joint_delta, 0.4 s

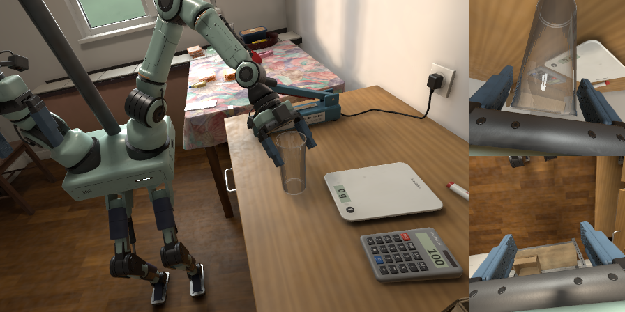R joints -54 23 -7 70 -18 94 45, 294 48 318, 0 0 -100, 0 100 0, 94. L joints -37 -18 -84 114 7 9 -45, 244 577 125, 60 29 -74, -43 90 0, 94. Torso joints 232. Camera 774 439 525, -82 -2 -57, 11 98 -18

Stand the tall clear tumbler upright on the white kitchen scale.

R500500500500500500500500 L560530553503521495530478
